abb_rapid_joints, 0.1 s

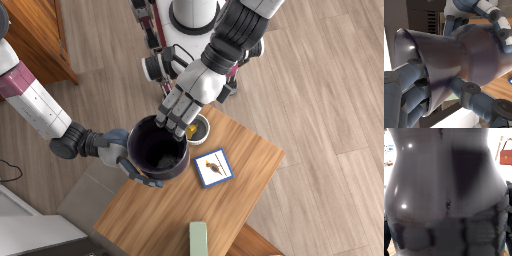R joints 80 49 52 71 -131 68 119, 599 -221 196, 40 91 9, 92 -40 -1, 116, tips 0 -68 146, 23 65 147, 0 66 147, -23 66 146. L joints 134 -10 38 100 -5 14 -27, 571 -172 315, 45 -63 -63, -37 51 -77, 2, tips 0 11 142, 23 -17 146, 0 -9 144, -23 -13 146. Torso joints 204. Camera 742 -173 925, -25 5 -97, 24 97 -1
T_ROB_R: MoveAbsJ [79.8,48.6,51.5,70.7,-131.1,67.6,118.9], vmax, fine, tool0;
T_ROB_R: g_MoveTo 115.7;
T_ROB_R: Set_thumb [0.0,-67.6,145.9];
T_ROB_R: Set_index [23.0,65.3,146.7];
T_ROB_R: Set_middle [0.0,65.8,146.6];
T_ROB_R: Set_ring [-23.0,65.7,146.5];
T_ROB_L: MoveAbsJ [134.5,-10.4,37.7,99.6,-4.7,13.7,-26.5], vmax, fine, tool0;
T_ROB_L: g_MoveTo 2.3;
T_ROB_L: Set_thumb [0.0,10.5,141.5];
T_ROB_L: Set_index [23.0,-16.5,146.5];
T_ROB_L: Set_middle [0.0,-9.4,143.9];
T_ROB_L: Set_ring [-23.0,-13.5,145.6];
Set_torso [204.1];

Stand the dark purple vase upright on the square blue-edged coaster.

T_ROB_R: MoveAbsJ [79.9,48.5,51.4,70.7,-131.0,67.6,119.3], vmax, fine, tool0;
T_ROB_R: g_MoveTo 100.9;
T_ROB_R: Set_thumb [0.0,-59.6,147.4];
T_ROB_R: Set_index [23.0,60.8,147.7];
T_ROB_R: Set_middle [0.0,60.3,147.6];
T_ROB_R: Set_ring [-23.0,60.2,147.5];
T_ROB_L: MoveAbsJ [134.3,-10.2,37.7,99.8,-4.9,14.2,-26.7], vmax, fine, tool0;
T_ROB_L: g_MoveTo 0.0;
T_ROB_L: Set_thumb [0.0,-4.7,134.2];
T_ROB_L: Set_index [23.0,-1.3,141.0];
T_ROB_L: Set_middle [0.0,-4.3,141.9];
T_ROB_L: Set_ring [-23.0,-2.2,141.4];
